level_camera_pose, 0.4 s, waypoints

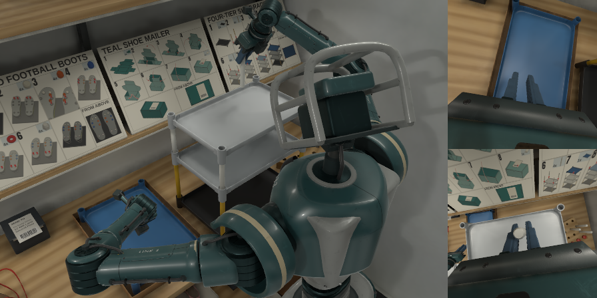R 56 576 1264, -36 85 38, 72 0 69, 15. L -296 970 885, -34 84 42, 77 -1 63, 18. Base. Camera 1127, 0 60 80, 100 1 0
R514644566464585538572500569015 L426743471466584542577499563018 B500500500

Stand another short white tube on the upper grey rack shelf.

R480644548458585532560500580000
